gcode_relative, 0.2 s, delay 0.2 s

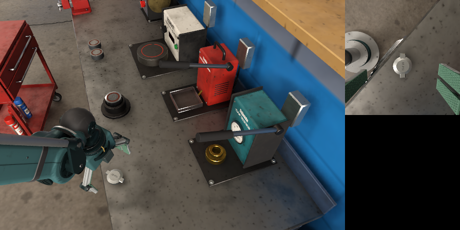R 311 364 89, 8 11 -99, 75 64 13, 156. Camera 380 -128 891, 21 62 -76, 94 -33 -1

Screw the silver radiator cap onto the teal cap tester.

G91 G1 X2.1 Y2.0 Z-22.2 A-1.5 B1.3 C-0.2 S83.8
